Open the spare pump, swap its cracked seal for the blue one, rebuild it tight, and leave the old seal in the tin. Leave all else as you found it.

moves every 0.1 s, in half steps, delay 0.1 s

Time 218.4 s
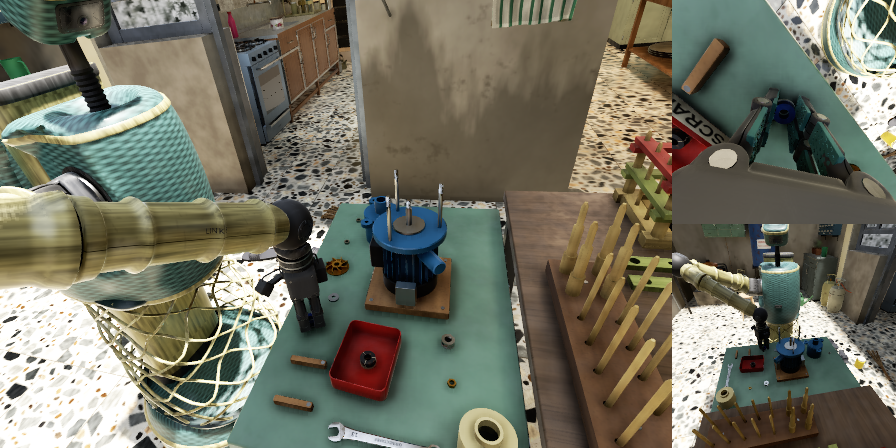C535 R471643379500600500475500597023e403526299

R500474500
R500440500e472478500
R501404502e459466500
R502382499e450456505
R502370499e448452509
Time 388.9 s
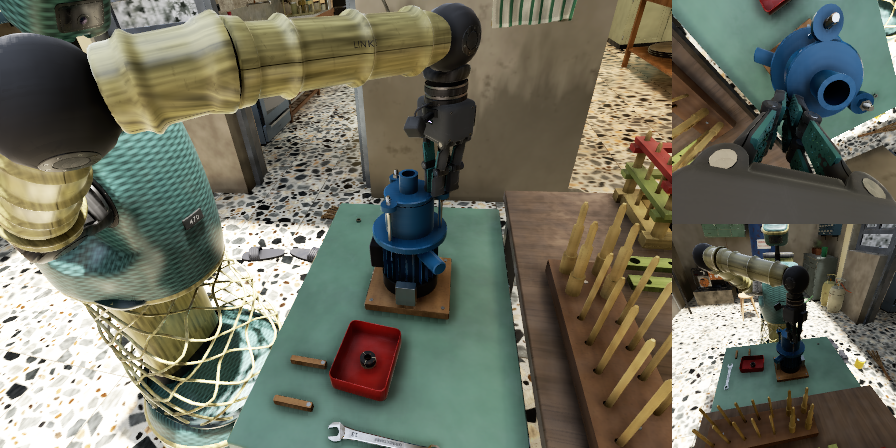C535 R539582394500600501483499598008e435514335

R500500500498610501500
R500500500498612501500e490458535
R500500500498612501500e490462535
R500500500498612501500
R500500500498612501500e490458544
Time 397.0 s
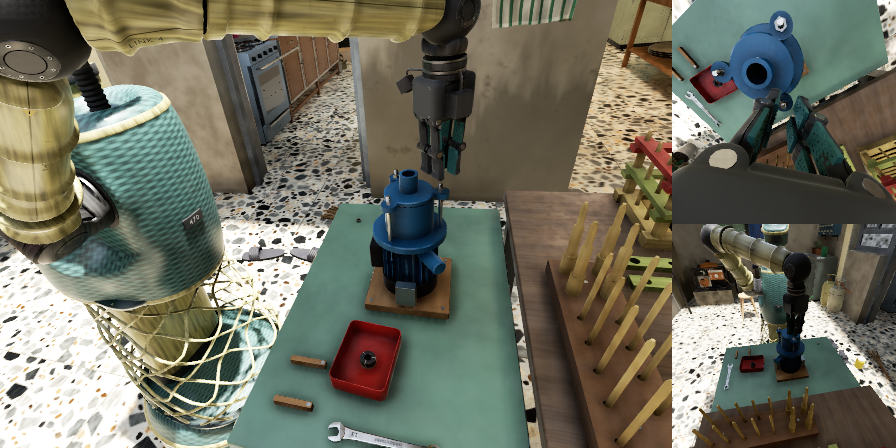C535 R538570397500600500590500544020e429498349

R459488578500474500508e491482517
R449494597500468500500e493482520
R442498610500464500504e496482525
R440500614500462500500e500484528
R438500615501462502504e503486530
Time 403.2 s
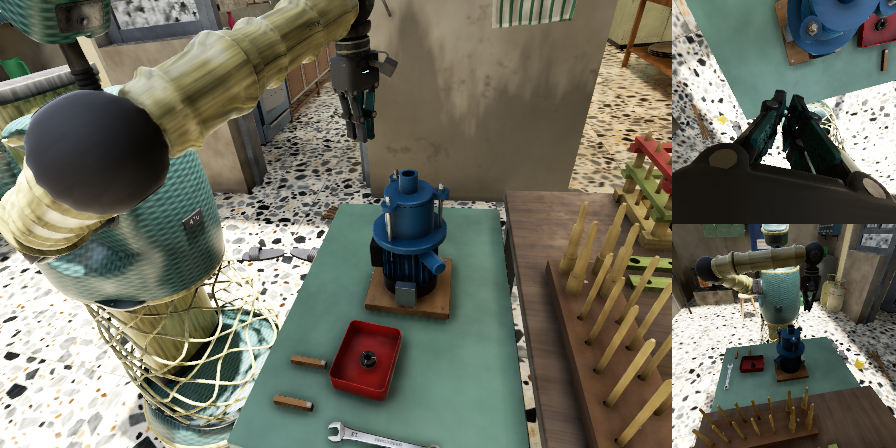C535 R508568426500600500435500424008e440533326

R522502371500422500500e466550432
R522502375500422500500e466546439
R522506392497432499500e462520453
R517514415497448499500e458488466
R508526449498468501500e463472479
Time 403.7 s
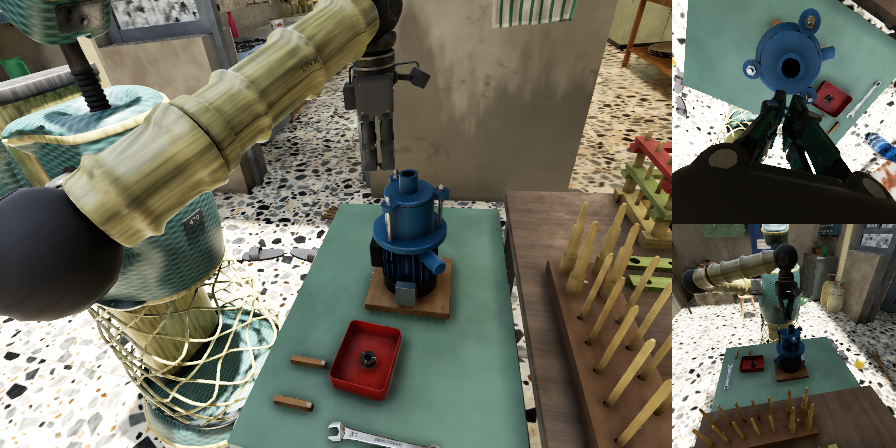C535 R514570393500600500496500400008e430541311

R504538475500484500500e480486488
R502532492500494500500
R501516497
hold
hold
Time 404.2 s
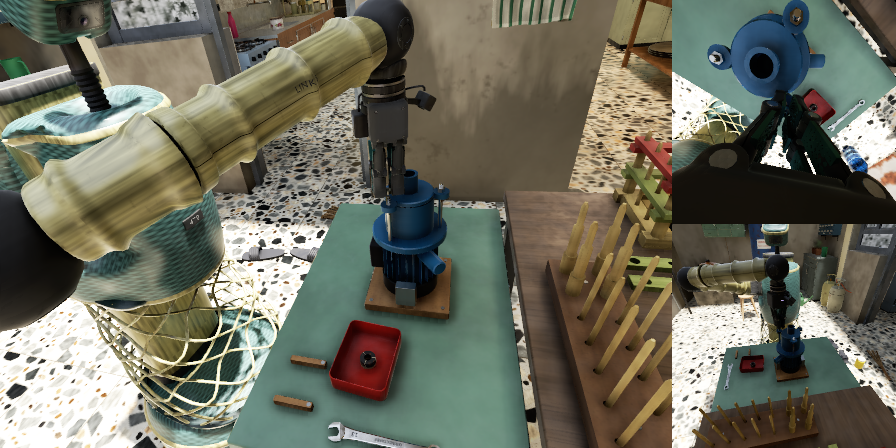C535 R515576388500600500508500400008e427539309

hold
R501502502
R501504502
R501506502
R500508500
R498510501
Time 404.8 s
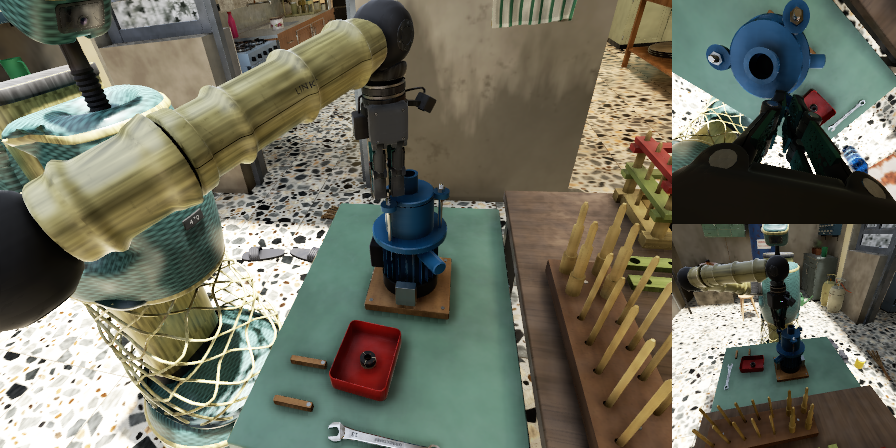C535 R515577388499600500507500400008e427540309

R498510501
R500510500
R500510500
R501510502
R501508502
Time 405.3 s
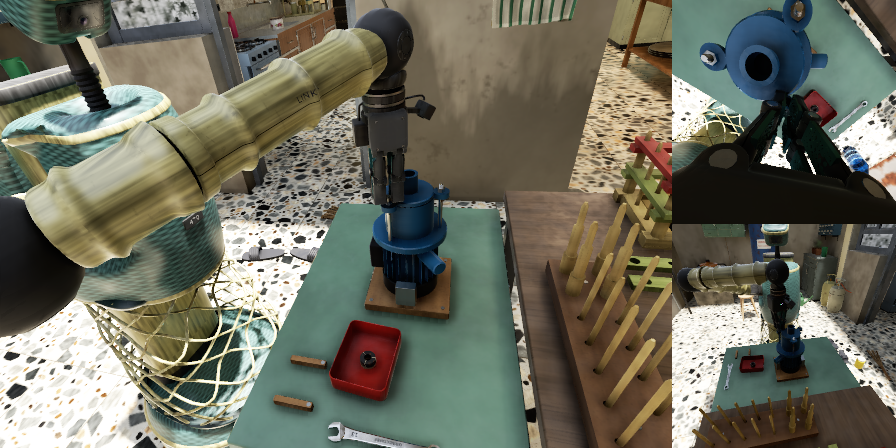C535 R515580388499600500507500400008e427541308

R500508500
R501512502
R500500500
hold
hold
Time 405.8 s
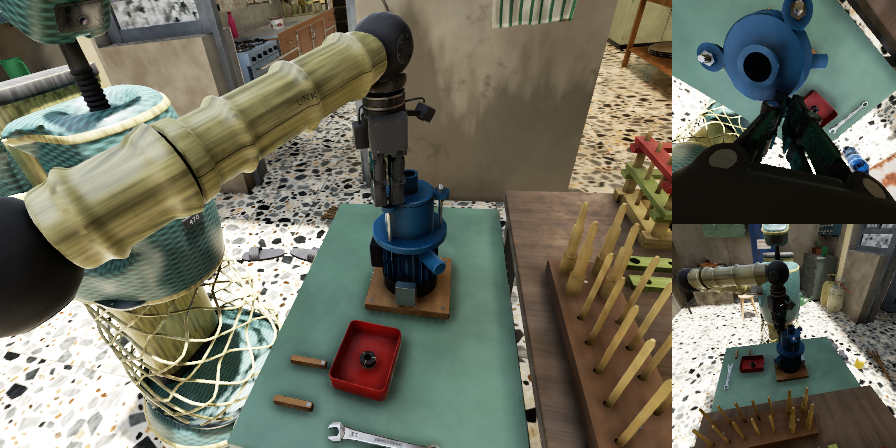C535 R515581388500600500507500400008e427541308

R501500502
hold
hold
R501502502499524498500
R501502502499552498500e494488501
R501502502499578498500
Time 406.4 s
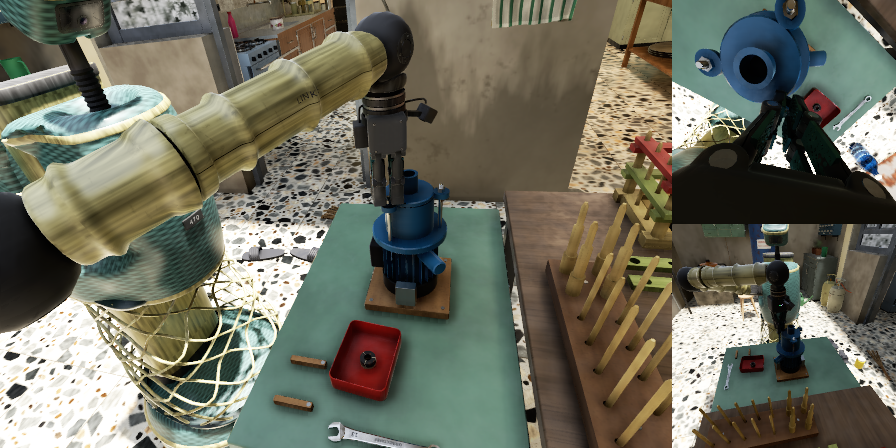C535 R515581388500600500489500401008e426539309

R501502502500594500500e489474504
R501502502500604500500
R501502502499606498500e491470508
R501502502499606498500
R501502502500606500500e490466510
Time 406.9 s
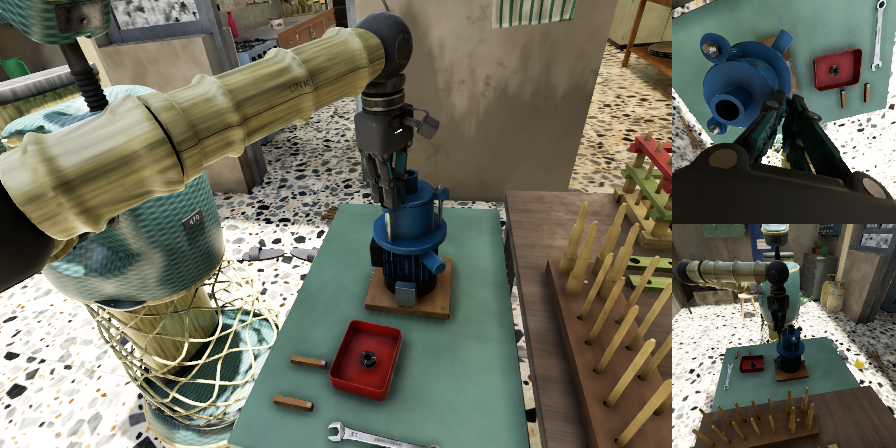C535 R515581388500600500413500451008e423530311

R501504502498606501500
R501504502500606500500e489466513
R501504502500604500500
R501504502498606501500e489462518
R501504502498606501500
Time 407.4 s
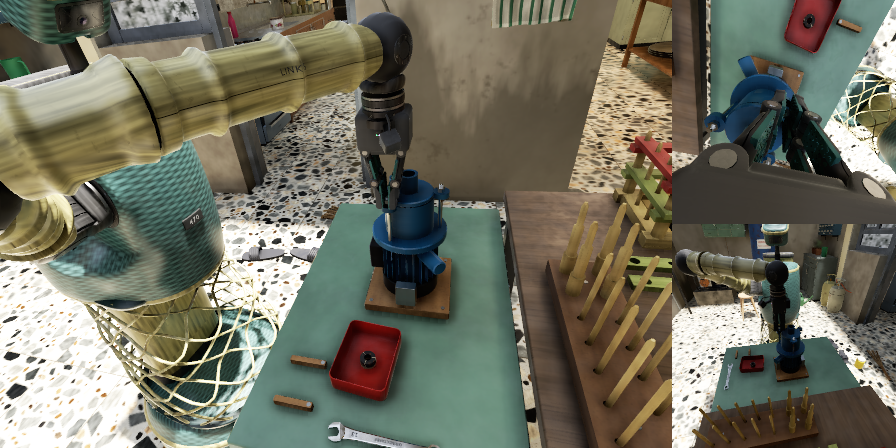C535 R515581388500600500412500547008e420520314

R501504502498606501500e488462520
R501504502498606501500
R501504502500608500500e487458526
R501504502500610500500e486456528
R501504502498612501500e486454533
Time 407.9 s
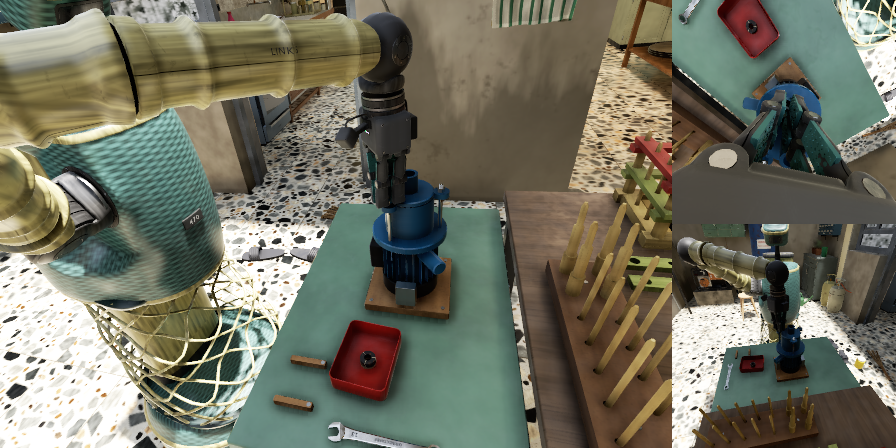C535 R515581388500600500493500600008e416509321

R501504502498610501500
R501504502498610501500e487452539
R501504502498610501500
R501504502500612500500e487450546
R499504503498612501500e487452551
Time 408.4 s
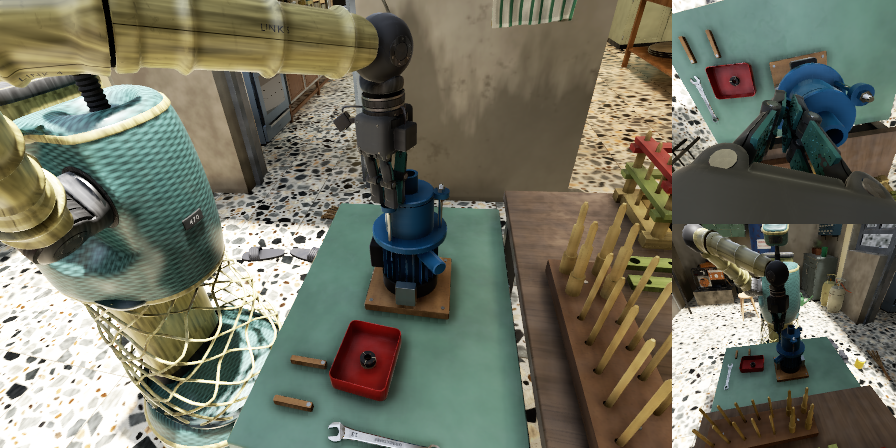C535 R515581388500600500583500556008e412496332

R499504503498612501500
R499502503498610501500e488450564
R499502503498608501500e490454565
R501502502498590501500
R501502502498546501500
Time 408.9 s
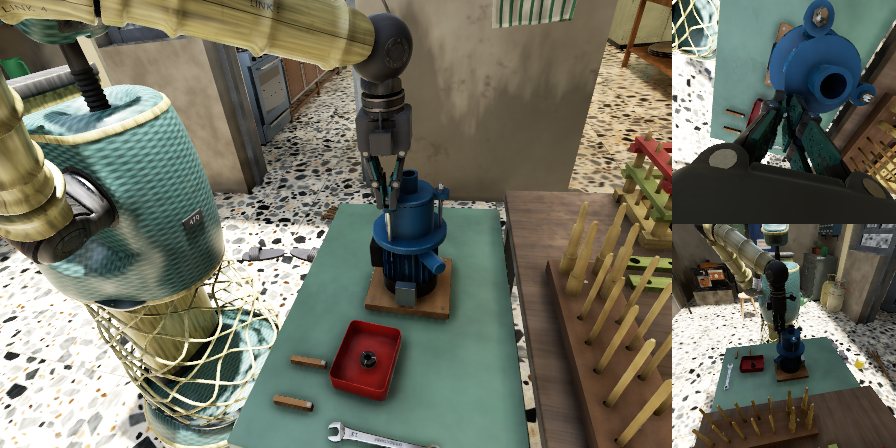C535 R515581388500600500593500462008e409483348

hold
R501502502500502500500
hold
hold
R501502502500492500510e503506489
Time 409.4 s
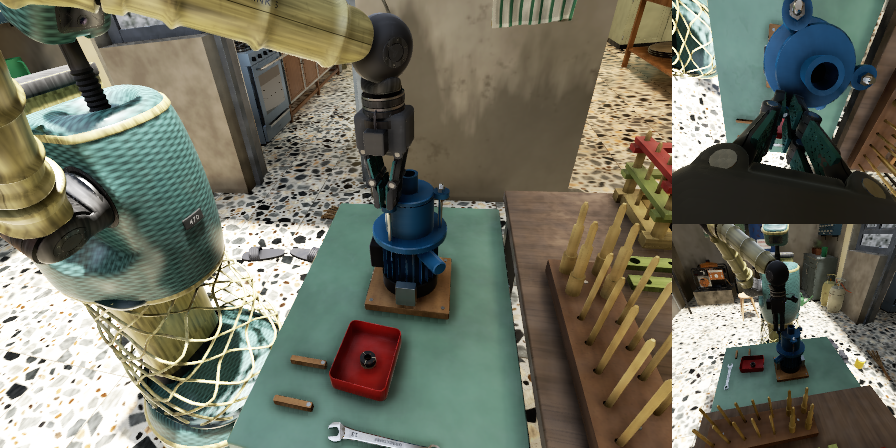C535 R515581388500600500590500456008e409482350

R501502502500482500500e504512482
R501502502500464500500
R499500503500444500500
R498500501500422500500e508534449
R500500500500402500500
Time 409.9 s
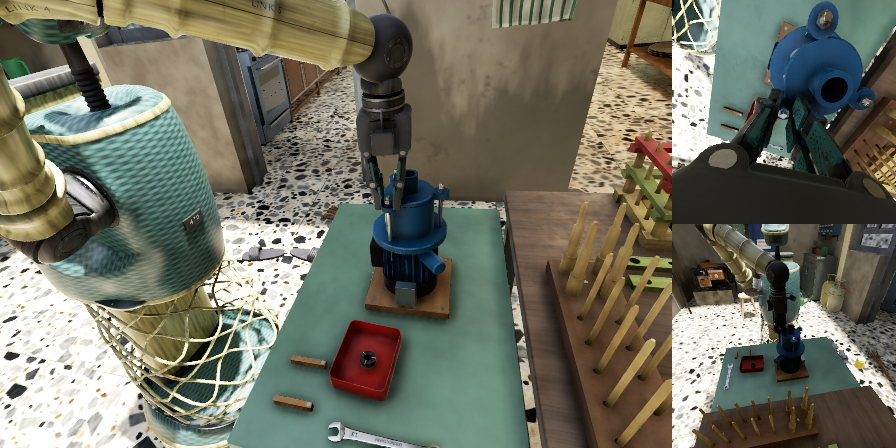C535 R515581389500600499600500497018e410487342

R502500499502394499500e513552438
R499500503501392502500
R498500501501392502500e515552448
R500500500500392500500
R500500500500392500500e514552455
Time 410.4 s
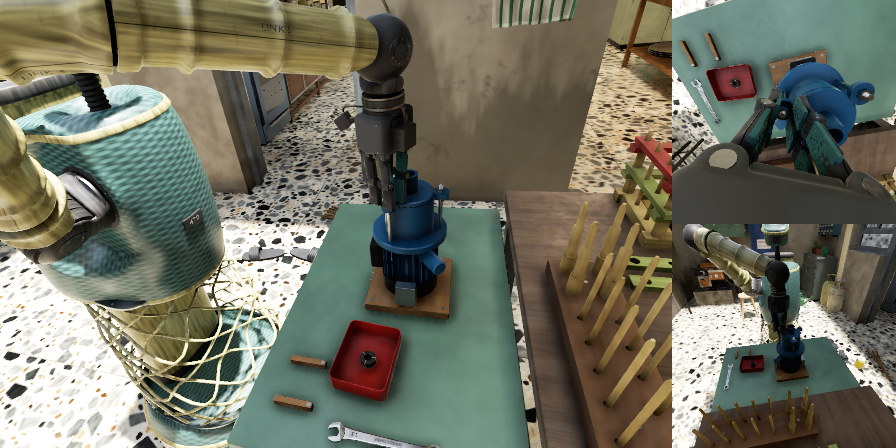C535 R515581388500600500556500583018e414500327

R501500502500392500500
R500502500500390500500e516550463
R498500501501392502500
R500500500501392502500e516546471
R501500502502392499500
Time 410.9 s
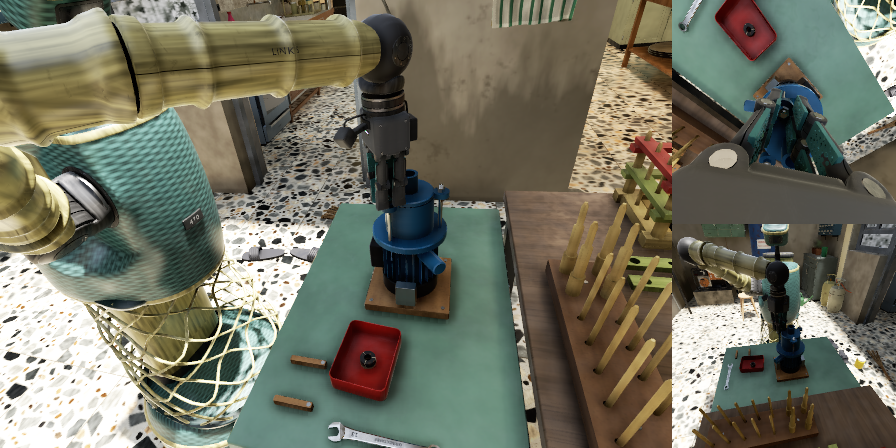C535 R515581388500600500458500591018e418513318

R501502502502392499500e514546476
R498500501500392500500
R500500500500390500500e514544481
R500498500500390500500
R500502500500392500500e515540485
